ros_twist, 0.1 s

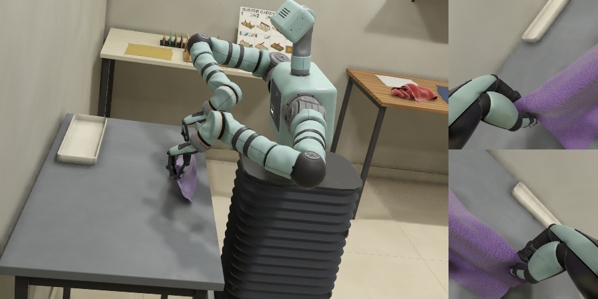R 382 66 91, 1 0 -100, 99 -16 1, 0, tips 12 28 105, 18 38 104, 4 38 105. L 425 320 91, 1 0 -100, -99 16 -1, 0, tips 13 -29 105, 18 -41 105, 3 -40 106. Base. Camera 523 1811 811, -14 -91 -38, -98 8 16

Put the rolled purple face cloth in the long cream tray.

right_twist: {linear: {x: 0.060, y: -0.003, z: 0.110}, angular: {x: 0.00, y: 0.00, z: 0.00}}
right_gripper: {position: 0.000}
right_thumb: {thumb_x: 0.000, thumb_y: 0.000, thumb_z: 0.000}
right_index: {index_x: 0.000, index_y: 0.000, index_z: 0.000}
right_middle: {middle_x: 0.000, middle_y: 0.000, middle_z: 0.000}
left_twist: {linear: {x: 0.061, y: 0.000, z: 0.107}, angular: {x: 0.00, y: 0.00, z: 0.00}}
left_gripper: {position: 0.000}
left_thumb: {thumb_x: 0.000, thumb_y: 0.000, thumb_z: 0.000}
left_index: {index_x: 0.000, index_y: 0.000, index_z: 0.000}
left_middle: {middle_x: 0.000, middle_y: 0.000, middle_z: 0.000}
cmd_vel: {linear: {x: 0.000, y: 0.000}, angular: {z: 0.00}}
